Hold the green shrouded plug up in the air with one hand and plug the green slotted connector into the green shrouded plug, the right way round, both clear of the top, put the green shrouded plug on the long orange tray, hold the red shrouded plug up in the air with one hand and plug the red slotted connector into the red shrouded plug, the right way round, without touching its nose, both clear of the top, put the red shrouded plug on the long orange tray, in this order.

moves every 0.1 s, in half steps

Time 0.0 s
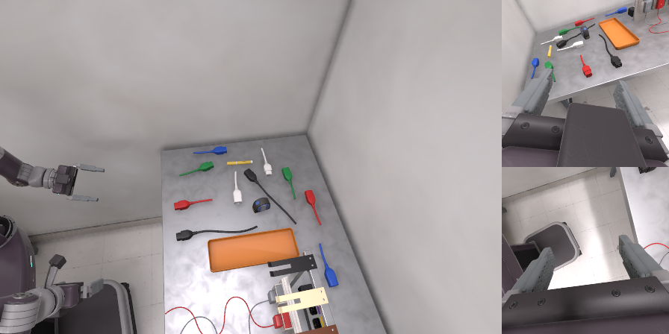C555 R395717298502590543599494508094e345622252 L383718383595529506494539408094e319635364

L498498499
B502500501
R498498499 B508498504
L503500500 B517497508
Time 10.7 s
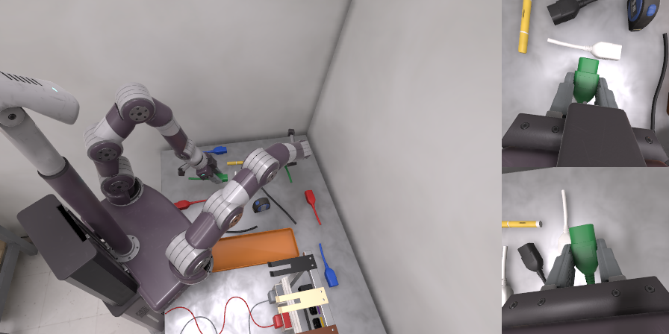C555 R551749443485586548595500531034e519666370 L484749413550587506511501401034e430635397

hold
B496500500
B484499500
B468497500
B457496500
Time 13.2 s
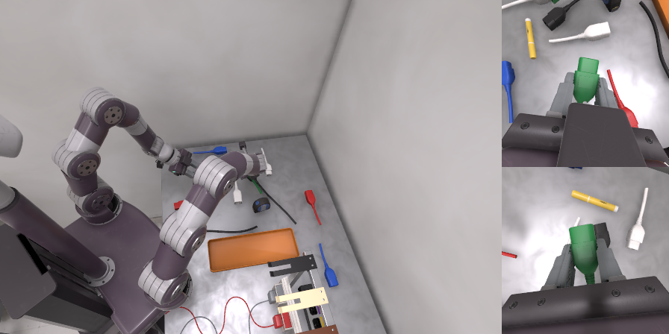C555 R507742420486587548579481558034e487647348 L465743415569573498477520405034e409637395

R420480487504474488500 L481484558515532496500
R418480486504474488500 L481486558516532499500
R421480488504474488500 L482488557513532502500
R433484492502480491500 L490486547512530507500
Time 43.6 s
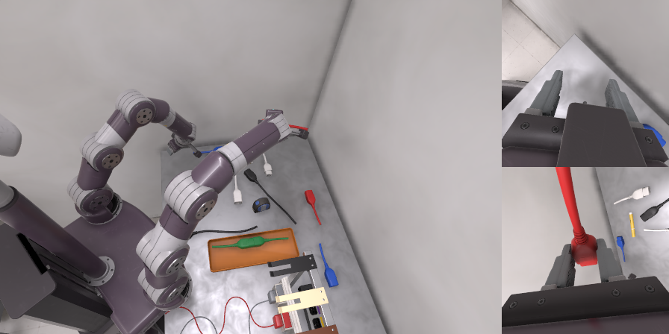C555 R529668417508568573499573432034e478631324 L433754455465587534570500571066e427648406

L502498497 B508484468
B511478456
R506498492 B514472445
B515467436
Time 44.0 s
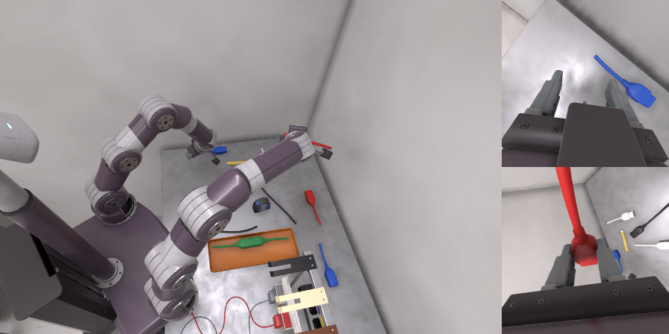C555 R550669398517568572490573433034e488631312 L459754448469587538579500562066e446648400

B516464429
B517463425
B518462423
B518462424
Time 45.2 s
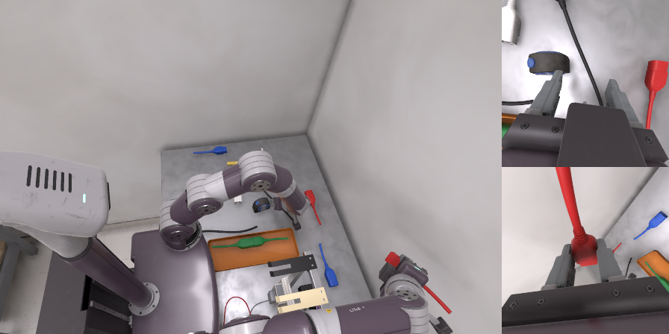C555 R604669302549568555459574446034e508631257 L548754389491587549599501517066e513648354

hold
hold
hold
hold
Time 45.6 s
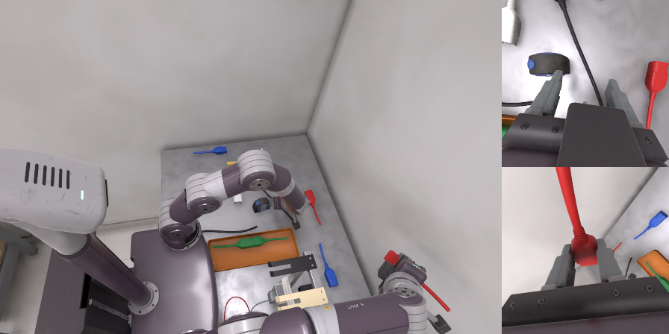C555 R604668303549568555459573445034e508631257 L548754390491587549599501517066e514648354

hold
hold
L519498504503500500500
L546500509
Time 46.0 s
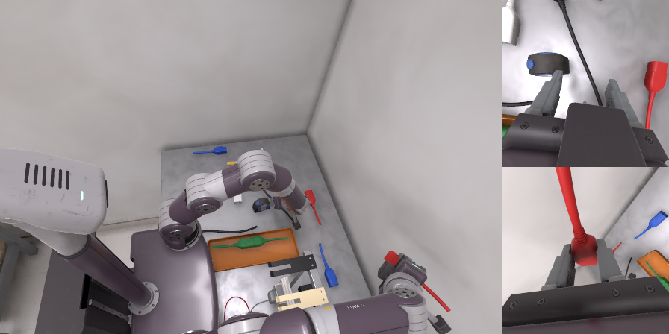C555 R604668303549568555460573445034e508631257 L549754390491587549599500517066e514649354

L568500513504498498500
L581500516506498499500
L585500516
L587500518
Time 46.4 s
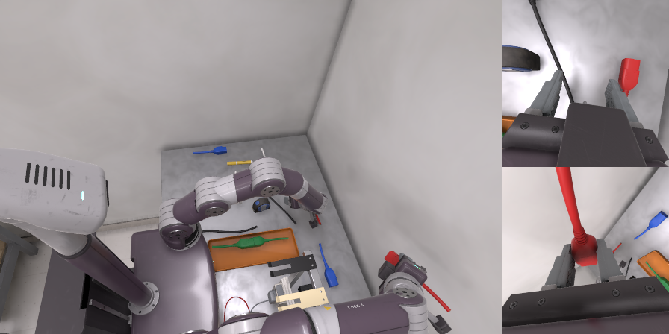C555 R604668303549568555460573446034e508631257 L566754394490585551598500518066e522658355

L587500518500502497500
L584500515497502498500
L566500512
L542500507498502499500
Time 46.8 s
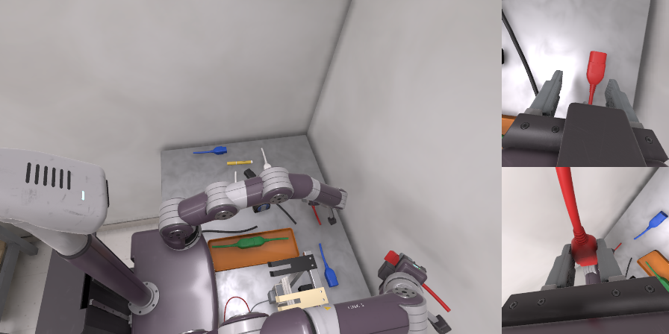C555 R604668303549568555460573446034e508631257 L583755397490586550598501518066e530671357

L520498503
hold
L500498500
hold
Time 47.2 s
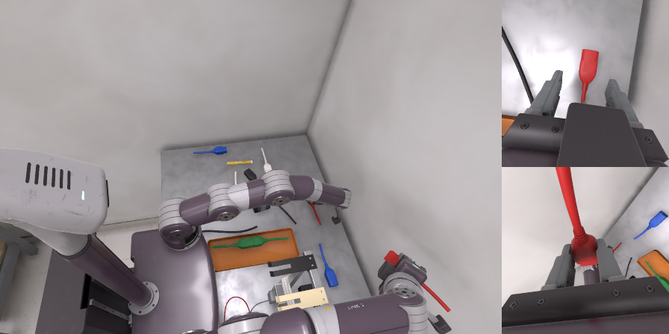C555 R604668303549568555460573445034e508631257 L586755397491586549598500517066e531673357

L500504503
L502534517
L503566530500498497500
L499570532
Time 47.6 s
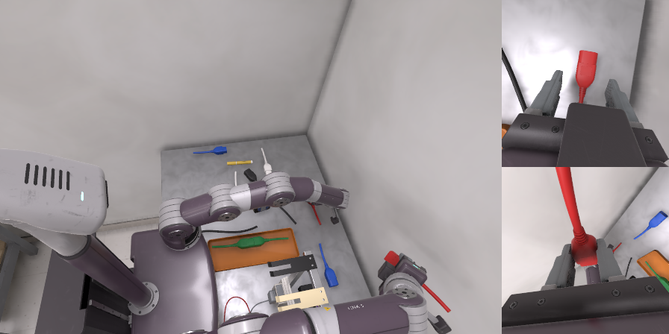C555 R604668303549568555460573446034e508631257 L587762400491587549598500518066e532680359

L495554526
L494534518
L496520512
L496510505
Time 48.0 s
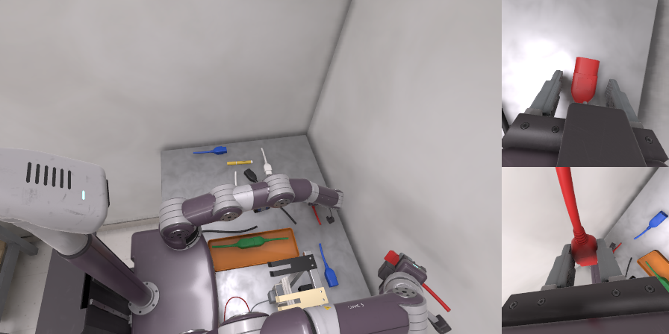C555 R604668303549568555460573445034e508631257 L586771405491587549598499518066e533686362

hold
hold
hold
L498498499500500500460
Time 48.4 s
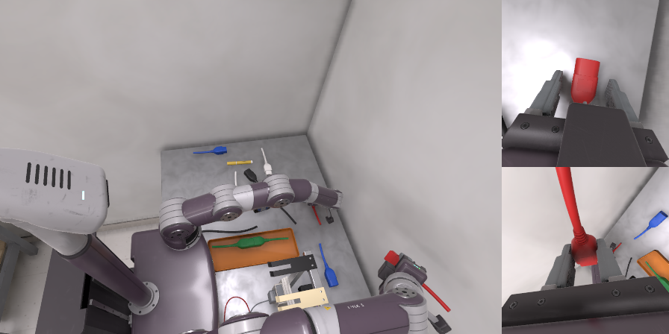C555 R604668303549568555460573445034e508631257 L586772405492587549598499518066e533686362

L498498499500500500460
L498498499500500500460
L498498499500500500466
hold
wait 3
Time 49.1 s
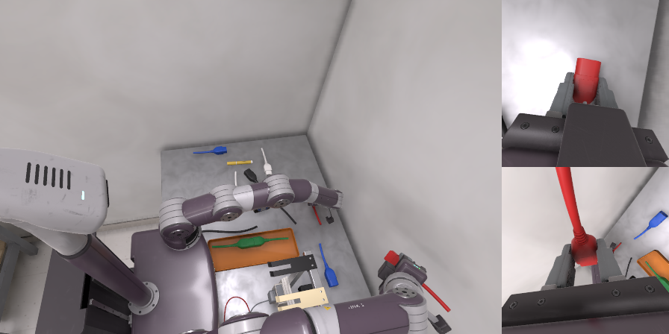C555 R604668303549568555460573445034e508631257 L586772405491587549598499518034e533687362

R496492505502496497500 L497488500
R495484514506492492500 L497476500
R492472524511488486500 L494450498
R488462533516484482500 L486430492
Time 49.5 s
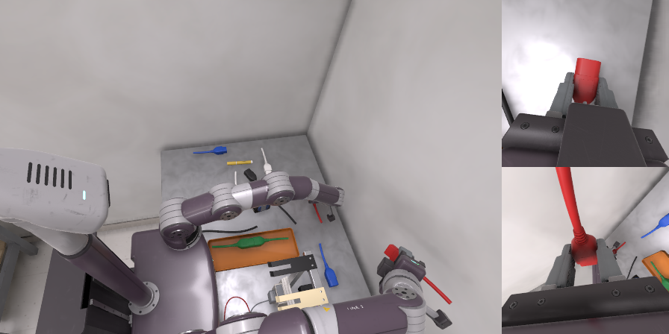C555 R603664307549561562469579447034e507630257 L586765405492587549598499518034e532682362

R485458536518482479500 L467422478503504500500
R486456539518482479500 L445430464504508501500
R486454539520484477500 L429442454504510501500
R487452540520486477500 L423452452504510501500
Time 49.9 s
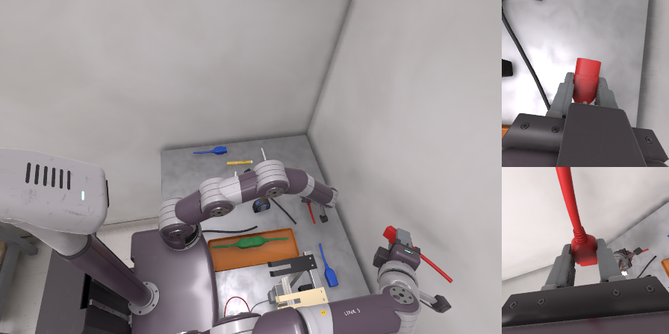C555 R601655316549544575488589456034e505630257 L574751397496585553599498511034e525662357

R488452543519488474500 L420460450504512501500
R488450543519490474500 L420466447503512502500
R485448544521492476500 L416472445502514501500
R484446545521494476500 L415478444499514502500
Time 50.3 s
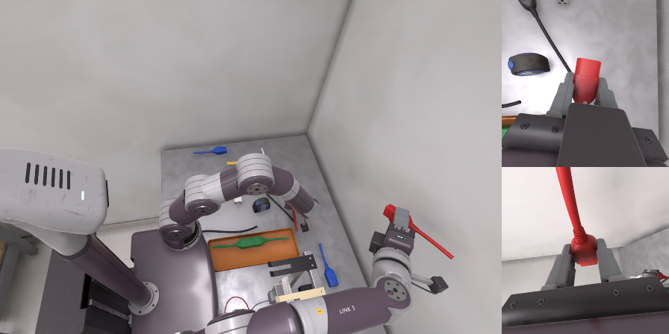C555 R598645325550524583507595468034e503630258 L557745386502584555600497500034e512646350

R484444548520496473500 L414486445499514502500
R484440551520498473500 L414492445499514502500
R482436554522500474500 L415500444496514502500
R482434557522504474500 L415508444495514504500
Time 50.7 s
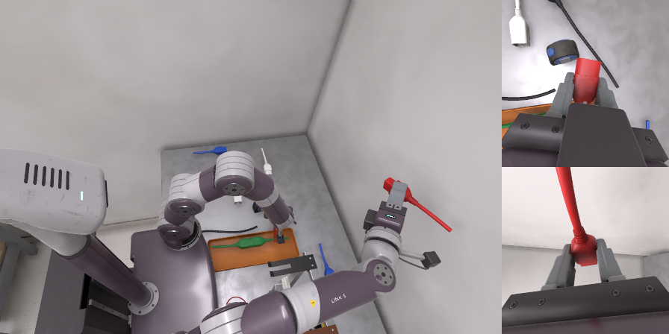C555 R595632337551502586526595482034e502631261 L539744374508584553599497489034e500637344

R481428558521508476500 L415516444495514504500
R480430560520510480500 L418520446494514505500
R484444548515508486500 L435518456494512505500
R489462532510506490500 L456514472495508504500
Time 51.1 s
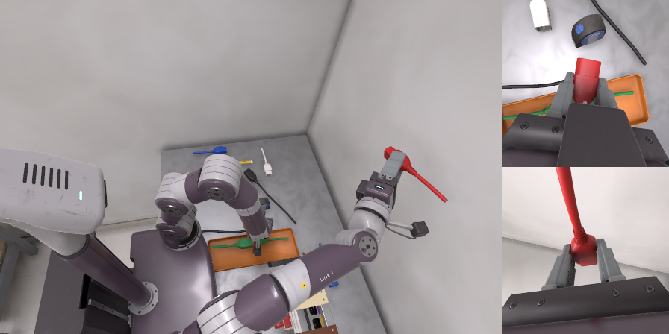C555 R592619348555485582537592492034e501633265 L524748364511586549598499480034e492634339

R495482514 L478508486
R496492502
hold
R496498499
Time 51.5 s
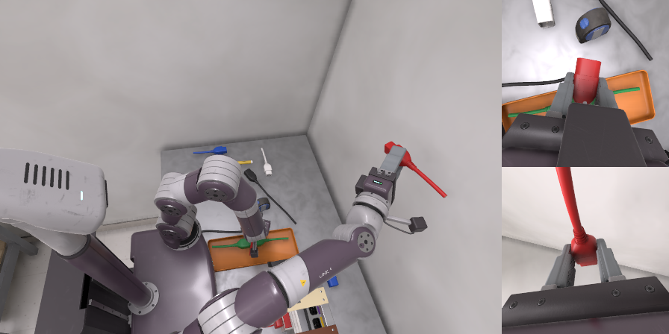C555 R592618349556483581538592493034e501634266 L523749363511587549598500479034e492634338

B499500500
B493502500
B481506500
B468510500
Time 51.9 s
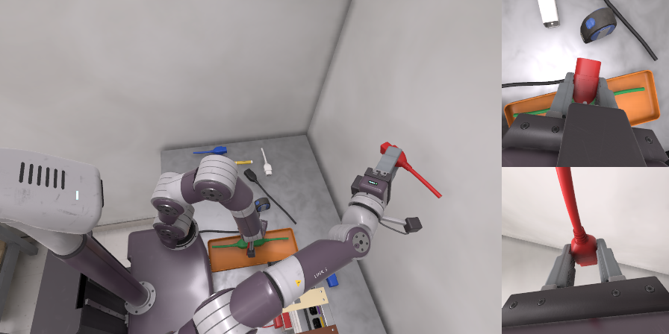C555 R588619349556483581538592493034e497634267 L518749364510587549598500479034e488634339

L489496502500500497500 B456513500
B447516500
B442517500
B442518500
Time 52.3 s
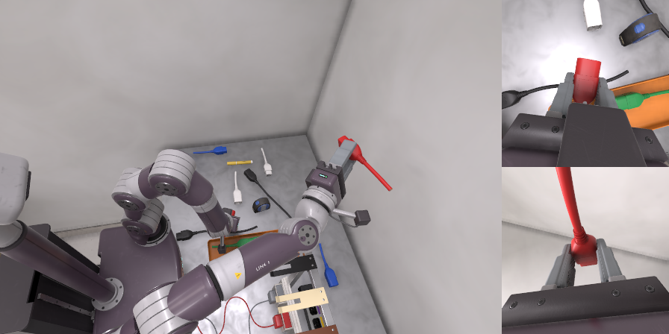C555 R562618352556483581539592493034e474634269 L493748366511587548598499479034e465634341

B445517501
B450515501
B459512500
B471509500
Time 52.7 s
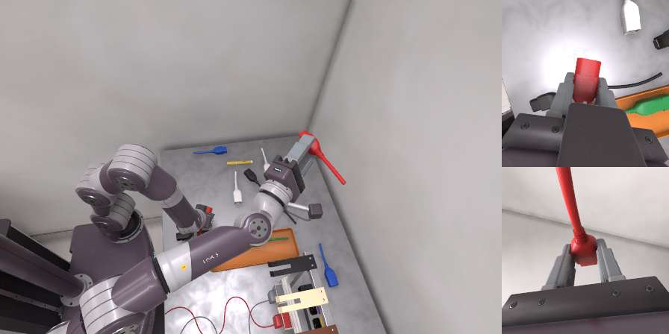C555 R541618355556483581539592493034e453634271 L472748369511587548598499479034e443634343

B485504500
hold
hold
hold
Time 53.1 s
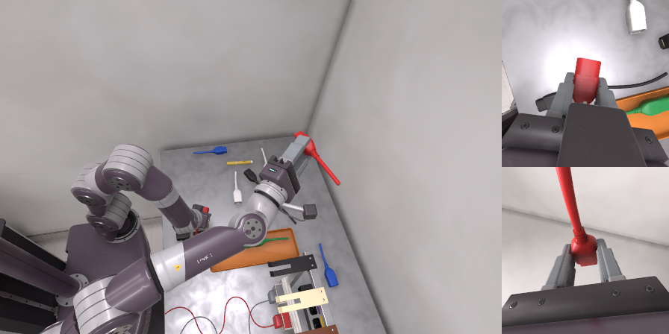C555 R540619354556483581538592493034e449634272 L471749368511587549598500479034e440634344

hold
hold
hold
hold
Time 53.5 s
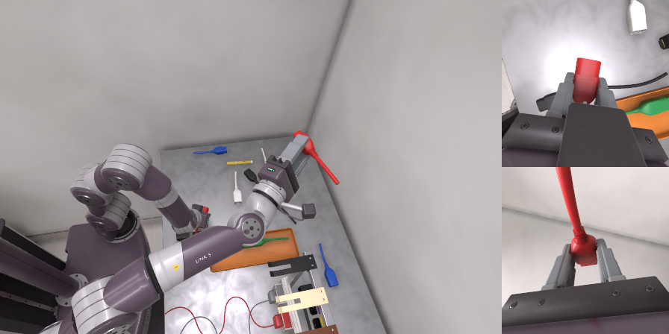C555 R539618355556483581538592493034e449634272 L470748369511587549598499479034e439634344

hold
hold
R494498501 L499498502
R485502506499498494500 L509492514506508499500
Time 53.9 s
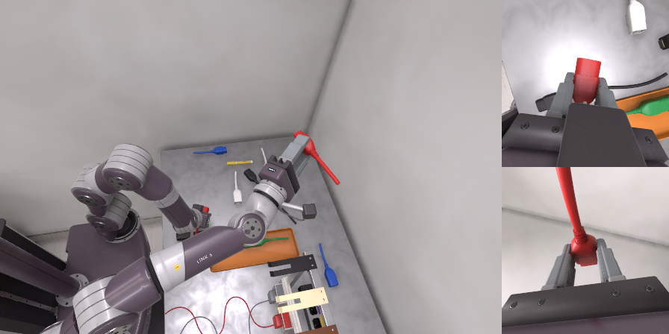C555 R539618355556483581539592493034e449634272 L471748369511587549598499479034e440634344

R476510512497494490500 L521488528514514498500
R468516519497492488500 L534484541519520494500
R462522524496490485500 L544478548522526494500
R458522523496490485500 L548474549525530494500
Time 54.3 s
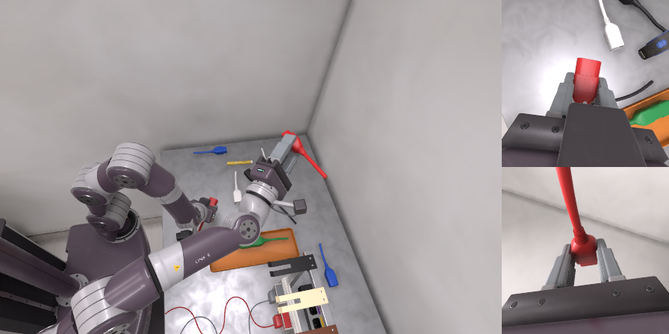C555 R533623359549480585548587493034e447636272 L479745378522579557593501463034e441635346

R457524520495490484500 L551472546526530492500
R458526516495490484500 L556472539524530488500
R459526514496488482500 L558472533523530490500
R459526512496488482500 L557470528521532488500
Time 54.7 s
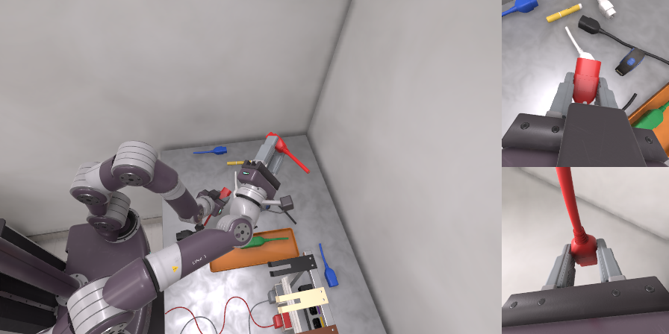C555 R524629363540477589559580494034e445638272 L491740387540566563583503444034e442638349

R460528510495488484500 L556470522520532487500
R460530507496488485500e496500499 L556470515518532486500
R460530503496490485500e497494498 L556470509518532486500
R463532500496490482500e497492498 L555470504518532486500
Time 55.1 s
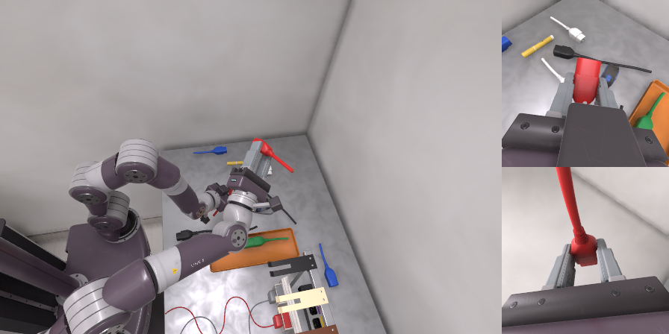C555 R516636364531476592569573496034e444638271 L504734390560553560568505427034e442640352

R464532498496488482500e500494497 L552470497516534485500
R465534494495488484500e501494498 L550472490514534485500
R464536491495488484500e500494497 L546474485511534486500
R464536488495488484500e504492498 L543474480509536484500
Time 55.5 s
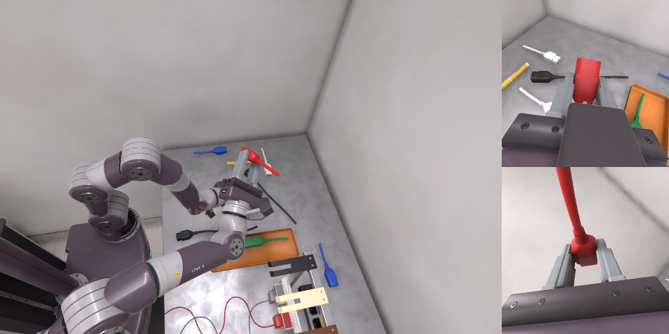C555 R509643363520476595577563499034e444637270 L514729389578541547549507413034e442642355

R465538486496490485500e504494498 L539474474509536484500e494512515
R465538484498490483500 L536476469508536486500e495512516
R464540481496488482500 L529478464505538486500
R467540478495488484500 L524480461505538486500
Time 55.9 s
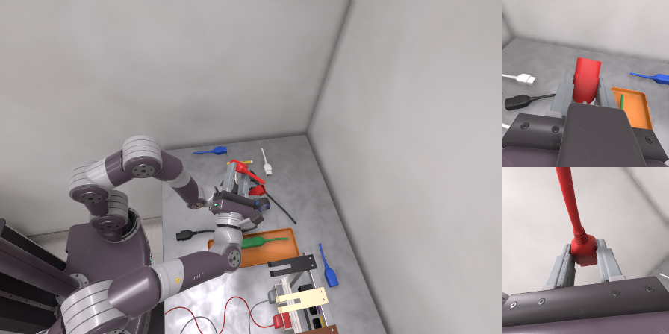C555 R502652360510477597585553504034e444637270 L522724382591530527525508404034e442644359

R469542474495488484500 L518482459504538488500
R469540472495488484500 L512484457501538488500
R470542470496490485500 L508484453500538487500
R470542470496490485500 L500486450498538489500
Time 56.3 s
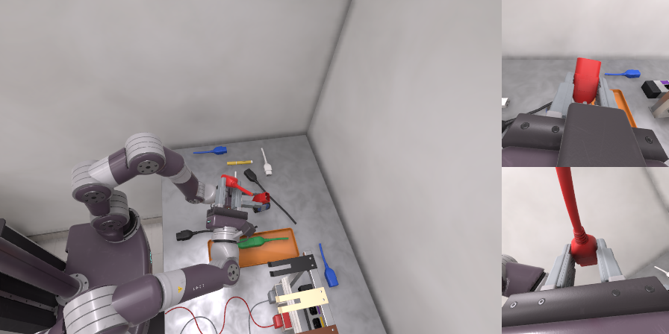C555 R496662354501479598590543508034e444638268 L525721373598522502500509400034e443645362

R470540467496490485500 L494488451499538492500
R472542464496490485500 L487488450499538492500
R475542464495490486500 L481490448496540492500
R475540464495490486500 L476492449495540494500
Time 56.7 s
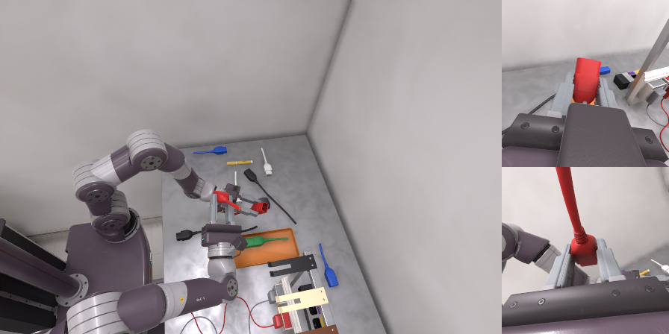C555 R491671347493483598593534513034e445640266 L522720363595517474473508404034e443646366

R475540464495490486500 L469494452495540494500
R476540462497490488500 L463494452494540495500
R479540462497490488500 L458496453492538497500
R480538460497492488500 L451496456494538498500
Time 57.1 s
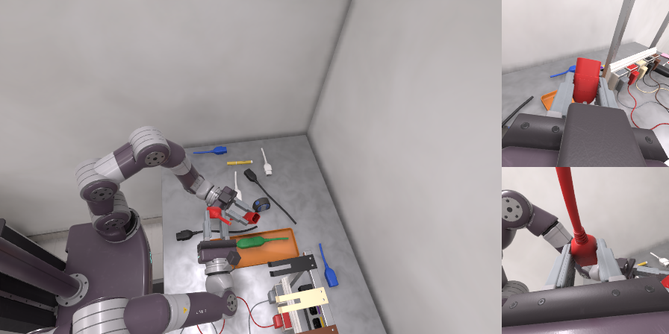C555 R486679339485486598595525518034e446642264 L514719353585513449448505415034e443648370

R481538458497492488500 L446498459493540500500
R480538457497492488500 L442498461493540500500
R480540460496492489500 L436500465492540501500
R480542463496492489500 L431500468492540504500
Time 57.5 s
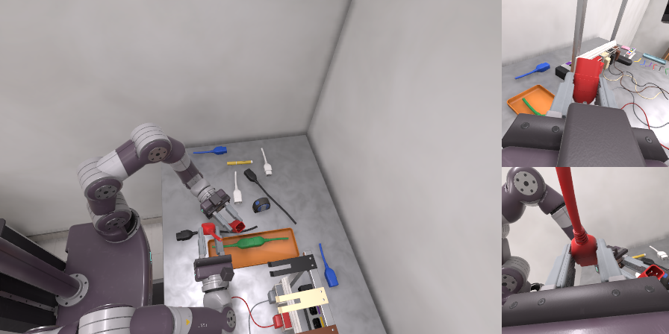C555 R482688330479490597596517522034e448645262 L502719346567511427426501432034e443649374

R481542468497492490500 L428500473491540506500
R483538482498494493500 L425500476491538506500
R487534498498496496500 L422500481492538507500
R489528504 L419498484492538507500
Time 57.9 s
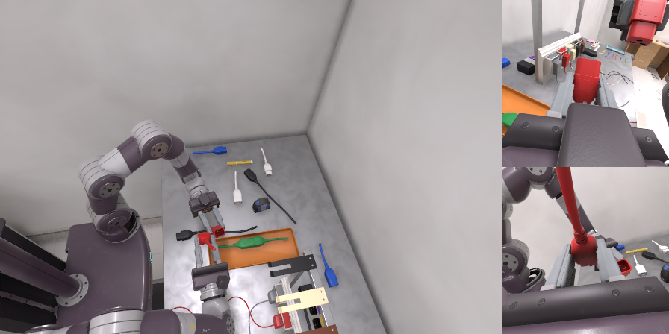C555 R480696328475492597596513526034e451648262 L486720341545509411411494455034e442650379

R491522506498500499500 L421496488492538507500
R494516505 L436490489494530508500
R495510504 L455484486495522506500
R496506502 L474484488498514503500
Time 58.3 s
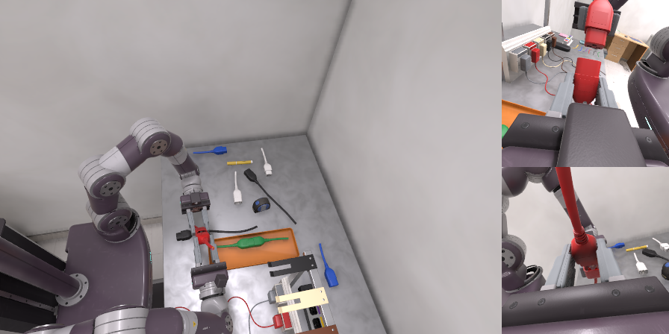C555 R479699329475493597596513525034e452650263 L474718339527507404405488472034e441650380

R496504502 L489488492499508502500
hold
hold
hold
R496500499 L497498498
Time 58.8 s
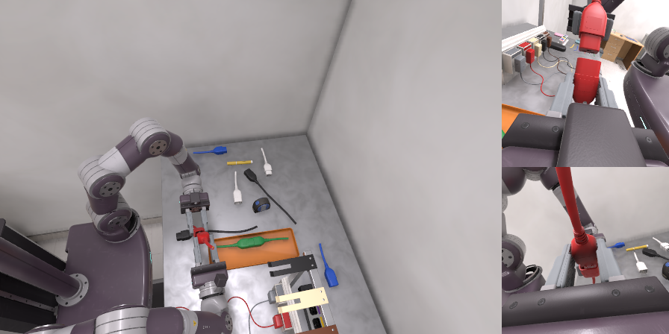C555 R478700329475493597596513525034e453650263 L474717339525507403404487475034e441649380

R493504502
R492504504e509494504 Le498500499
R493504502e509494504
R496506502498500499500e509496504 Le498500499
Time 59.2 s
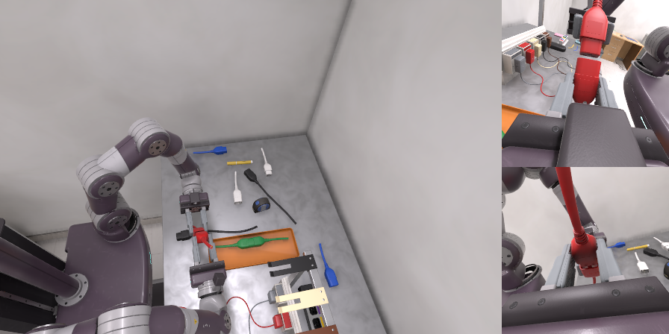C555 R477701330475493597596513525034e454649264 L474717339525507403404487475034e441649379

R496508502e511498506 Le497500498
R495506504e511498506 Le497500498
R495506504
R495508504
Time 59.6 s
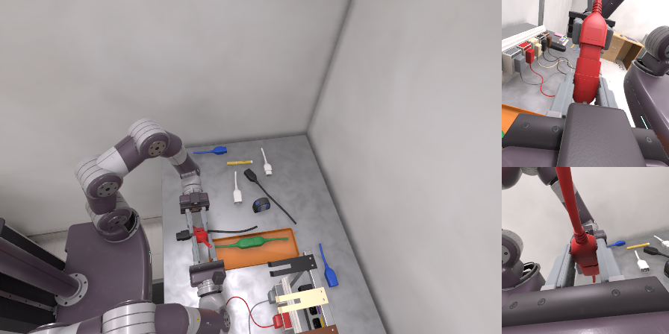C555 R477703331475494597596513525034e456649265 L474717339525507403404487475034e440650379

R495508504
hold
R497502500
hold
hold
